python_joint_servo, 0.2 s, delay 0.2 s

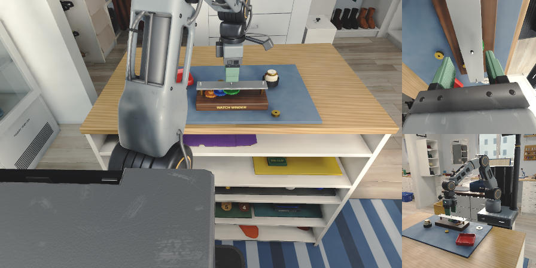R joints 20 21 100 0 59 -111, 486 -154 115, 0 0 -100, -100 -2 0, 57. Torso joints 457. Base. Camera -208 -115 503, 73 7 -68, 5 -100 -5
arm.servo_j([0.346, 0.366, 1.749, -0.001, 1.024, -1.935])
arm.gripper.move(0.057)
torso.move(0.457)
base.move(0.000, 0.000, 0.000)

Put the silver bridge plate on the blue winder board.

arm.servo_j([0.353, 0.356, 1.770, -0.003, 1.017, -1.928])
